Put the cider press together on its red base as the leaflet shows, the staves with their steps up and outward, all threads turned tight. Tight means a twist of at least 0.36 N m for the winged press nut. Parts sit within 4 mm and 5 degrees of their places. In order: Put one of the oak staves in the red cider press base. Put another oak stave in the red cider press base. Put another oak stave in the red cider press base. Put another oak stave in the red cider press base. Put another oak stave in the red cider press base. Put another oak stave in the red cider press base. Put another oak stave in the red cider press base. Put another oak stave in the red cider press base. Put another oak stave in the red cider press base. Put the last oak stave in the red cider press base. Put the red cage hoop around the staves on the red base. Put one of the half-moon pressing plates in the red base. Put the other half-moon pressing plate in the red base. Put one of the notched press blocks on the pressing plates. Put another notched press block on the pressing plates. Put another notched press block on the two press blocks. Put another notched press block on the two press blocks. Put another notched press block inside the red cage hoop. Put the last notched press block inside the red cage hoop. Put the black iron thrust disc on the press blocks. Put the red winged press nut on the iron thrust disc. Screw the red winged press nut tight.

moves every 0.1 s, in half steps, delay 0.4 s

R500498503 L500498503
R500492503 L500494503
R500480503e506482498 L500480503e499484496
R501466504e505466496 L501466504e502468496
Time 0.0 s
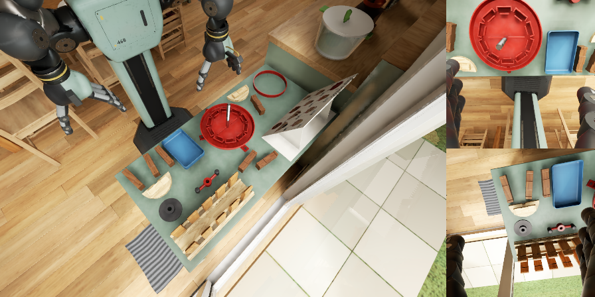C563 R412620334500600501578499563126t500425645i523574647m500574647r477574647e344550367 L498628381499600501422500437126t500576645i523426647m500426647r477426647e491551458

R499462506e504462495 L499462506e502462496
R498470504e505472496 L498472504e501472494
R500484503e506486498 L500484503e501488494
Le499500496
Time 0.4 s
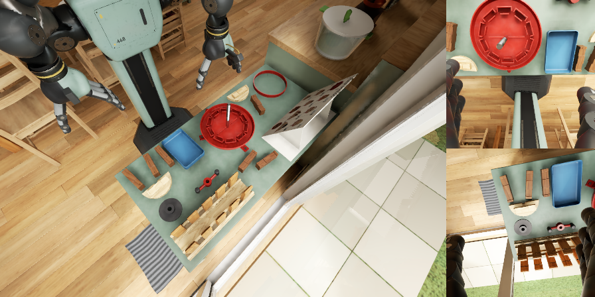C563 R412617334500600501578499563126t500425645i523574647m500574647r477574647e344548368 L498624381499600501422500437126t500576645i523426647m500426647r477426647e491550458

hold
hold
hold
hold
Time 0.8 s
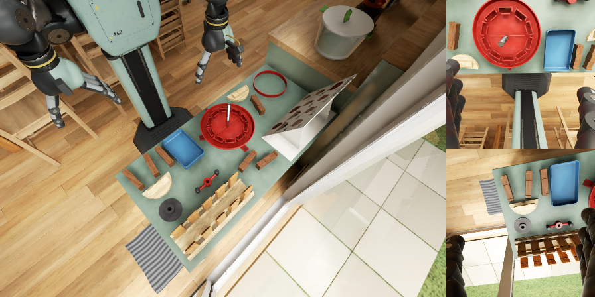C563 R412612335500600501578499563126t500425645i523574647m500574647r477574647e344542367 L497620381499600501422500437126t500576645i523426647m500426647r477426647e492543458

B504501501
B513504503
B523507506
B532509508
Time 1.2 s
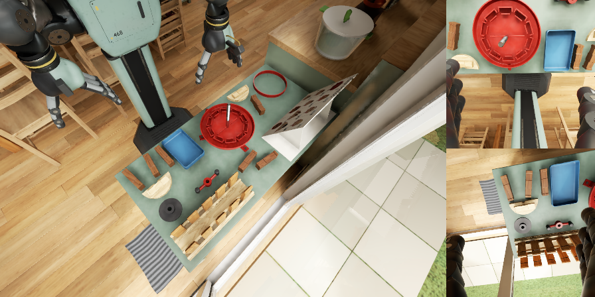C563 R412612335500600501578499563126t500425645i523574647m500574647r477574647e344542367 L498620381499600501422500437126t500576645i523426647m500426647r477426647e491543458

B540511510
B546513512
L500498503 B548514512
B550515513
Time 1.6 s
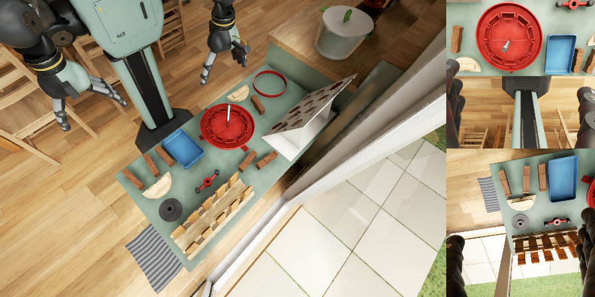C563 R418612331501600501577499564126t500425645i523574647m500574647r477574647e350542364 L504619379500600500423500436126t500576645i523426647m500426647r477426647e496544456

B550515513
B547514512
B543512511
B536510509
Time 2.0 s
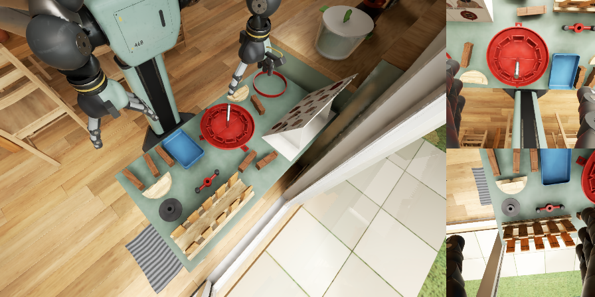C563 R442612319500600501575499566126t500425645i523574647m500574647r477574647e370542351 L525620370499600501425500433126t500576645i523426647m500426647r477426647e513544448

B529508507
B520506505
B510503503
hold
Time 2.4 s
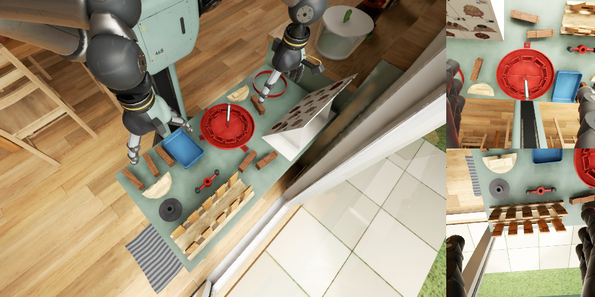C563 R467612309500600501572499569126t500425645i523574647m500574647r477574647e396542336 L549620362499600501428500430126t500576645i523426647m500426647r477426647e535543439

hold
hold
hold
hold
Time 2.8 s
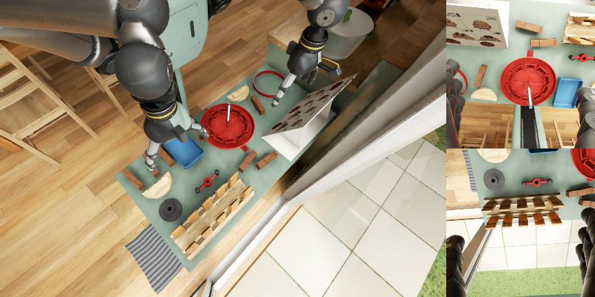C563 R473612306500600501571500570126t500425645i523574647m500574647r477574647e402542333 L554620361499600501429500430126t500576645i523426647m500426647r477426647e540543438

hold
hold
hold
hold
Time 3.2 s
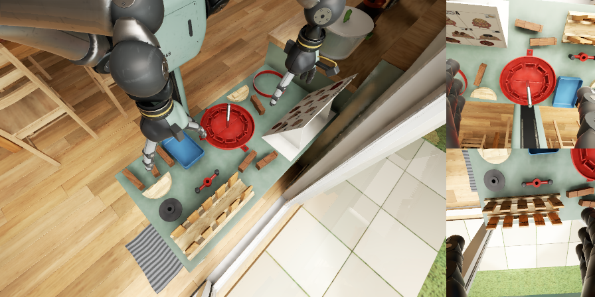C563 R472612307500600501571499570126t500425645i523574647m500574647r477574647e402542333 L553620361499600501429500430126t500576645i523426647m500426647r477426647e540543437

hold
hold
R497498499
R492498495499500498500
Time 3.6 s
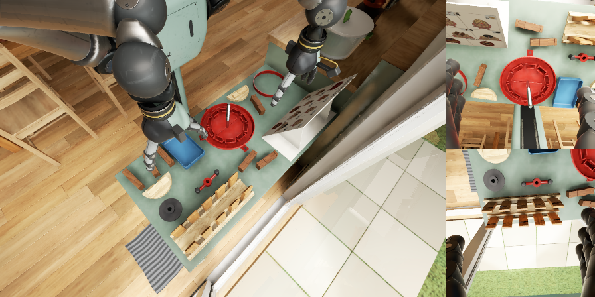C563 R473612307500600501571499570126t500425645i523574647m500574647r477574647e402542333 L553620361499600501429500430126t500576645i523426647m500426647r477426647e540543437

R485496490498502497500
R479496485499502494500e478502502
R475496478498502492500e472502503
R471496475497502490500e465506500
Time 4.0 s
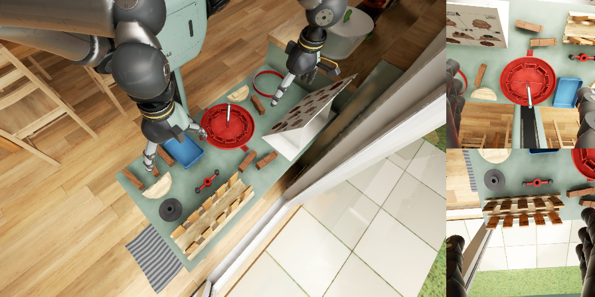C563 R472612306500600501571499570126t500425645i523574647m500574647r477574647e402542333 L554620361499600501429500430126t500576645i523426647m500426647r477426647e540543437

R466496471497502490500e458510500
R461500470496502489500e452512501
R458502469496502486500e447516501
R458504469498500485500e443522502
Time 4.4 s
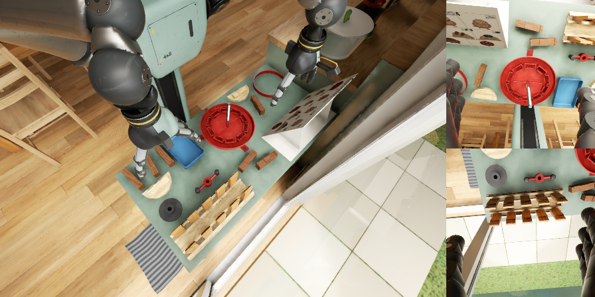C563 R468611302505600499572497569126t500425645i523574647m500574647r477574647e396542333 L553620361499600501429500430126t500576645i523426647m500426647r477426647e540543437

R457510470497500483500e440526501
R459516471497500483500e436532501
R460522472498500480500e434540500
R465528477498498478500e434548500
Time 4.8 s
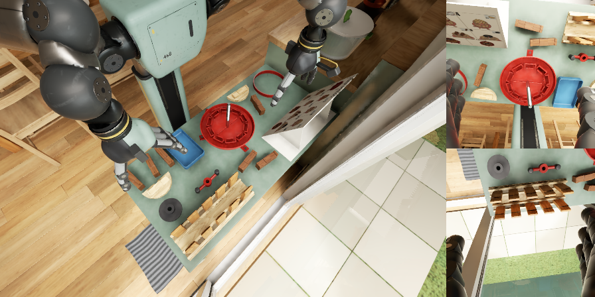C563 R460612294515599497573491568126t500425645i523574647m500574647r477574647e384545333 L553620361499600501429500430126t500576645i523426647m500426647r477426647e540543437

R474532483499496475500e436556498
R484538489501494474500e439566495
R497542495500492472500e447570492
R511546503499490470500e450580490
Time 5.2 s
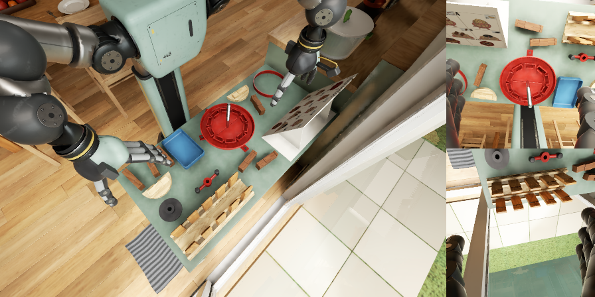C563 R451616287529596496570481569126t500425645i523574647m500574647r477574647e369553334 L553620361499600501429500430126t500576645i523426647m500426647r477426647e540543437

R525544511500488469500e460586484
R543544521501486467500e470592481
R560540530500484465500e482592478
R574536542500480465500e493598472
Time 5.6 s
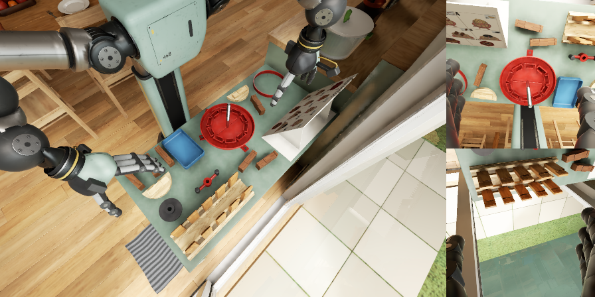C563 R450627285551586499559465573126t500425645i523574647m500574647r477574647e353572333 L553620361499600501429500430126t500576645i523426647m500426647r477426647e540544437

R585528552500478465500e509594469
R590522558501478467500e521594464
R588516562501476471500e533588462
R585512564502474476500e542574461
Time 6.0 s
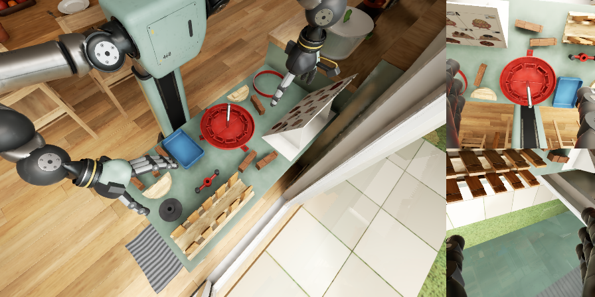C563 R461635289569572506542453578126t500425645i523574647m500574647r477574647e348587329 L553620361499600501429500430126t500576645i523426647m500426647r477426647e540544437

R578518565503474482500e552564462
R576518564499472487500e563552458
R568524564498470492500e570542458
R564524564498468497500e578528458
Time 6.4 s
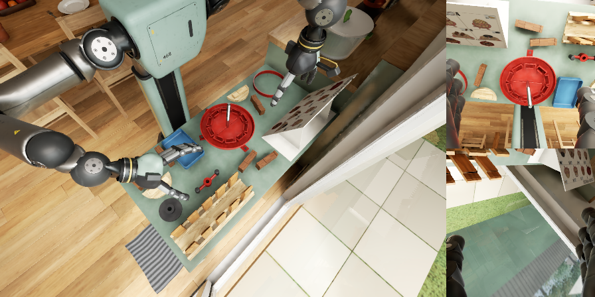C563 R480639302581554521515445582126t500425645i523574647m500574647r477574647e352607322 L553620361499600501429500430126t500576645i523426647m500426647r477426647e540544437

R557526564496468500500e580516462
R553526566490466503500e584508466
R549528566489466504500e587494467
R543526565485466506500e586482472
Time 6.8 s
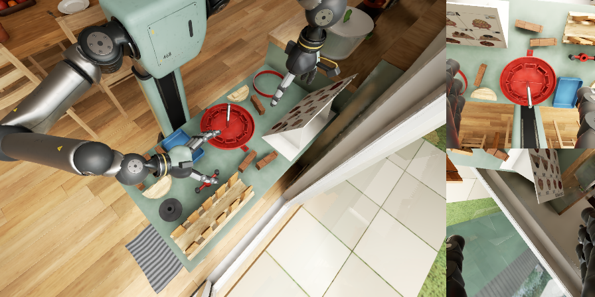C563 R496644316579547539492445583126t500425645i523574647m500574647r477574647e365618313 L553620361499600501429500430126t500576645i523426647m500426647r477426647e540544437

R536526560484466508500e584472478
R529526557480466510500e586460481
R523526547478468511500e583452488
R515526537477470512500e579448492
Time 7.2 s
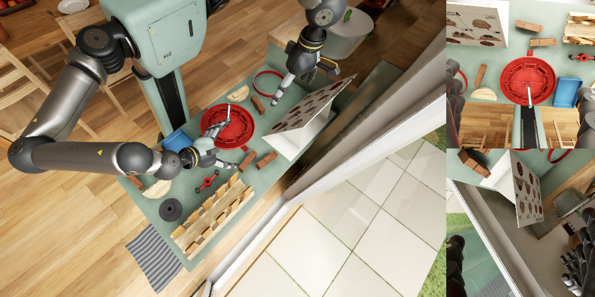C563 R508650330565552555471450582126t500425645i523574647m500574647r477574647e383620306 L553620361499600501429500430126t500576645i523426647m500426647r477426647e540543437

R508526525475472513500e574446495
R502524515473474514500e568438501
R500522504471476515500e564432506
R496518493471478515500e561434512
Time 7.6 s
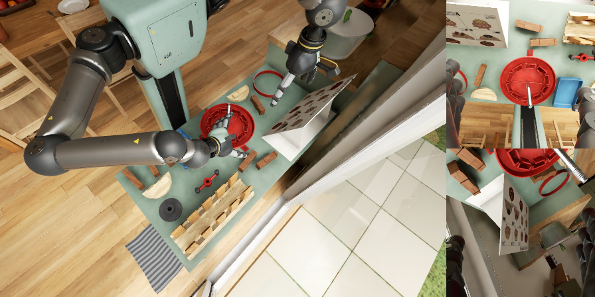C563 R513657341546565560454460579126t500425645i523574647m500574647r477574647e401612301 L553620361499600501429500430126t500576645i523426647m500426647r477426647e540544437

R491512485471480515500e554434517
R488508477471482515500e546436519
R486504469470484513500e545436524
R486500464473488514500e540438528
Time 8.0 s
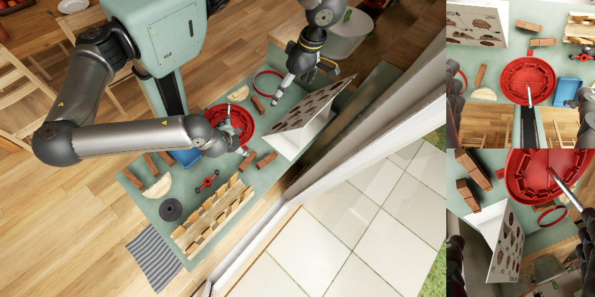C563 R513663343528580553442470576126t500425645i523574647m500574647r477574647e415598302 L553620361499600501429500430126t500576645i523426647m500426647r477426647e540543437

R485494460475490513500e535442528
R484488458475492513500e531446528
R483486459477494512500e526450529
R485484463478494511500e524458528
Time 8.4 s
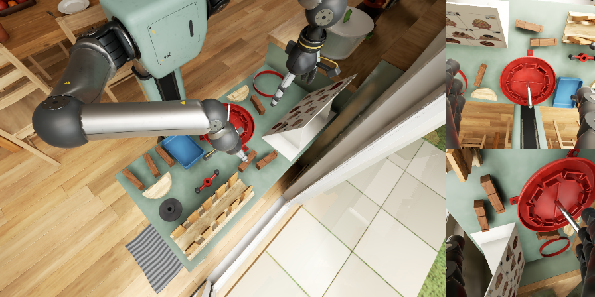C563 R510665336513592538435479573126t500425645i523574647m500574647r477574647e425584306 L554620361499600501429500430126t500576645i523426647m500426647r477426647e540543437

R485482463480494510500e521462527
R486482464484496508500e517466525
R487482470485498506500e514474520
R488484477487500505500e513478518
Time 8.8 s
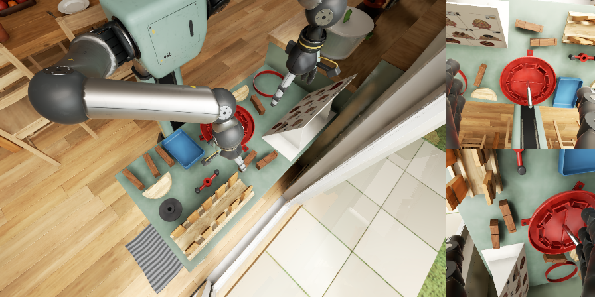C563 R507663326503598522432486572126t500425645i523574647m500574647r477574647e431572312 L554620361499600501429500430126t500576645i523426647m500426647r477426647e540543437

R491486482490500503500e512482516
R493490488493498504500
R494494494
R497496499498500501500
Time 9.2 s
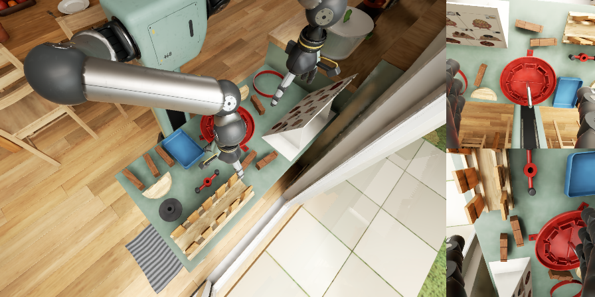C563 R504660318497599510431491572126t500425645i523574647m500574647r477574647e433565317 L554620361499600501429500430126t500576645i523426647m500426647r477426647e540543437

hold
hold
hold
hold
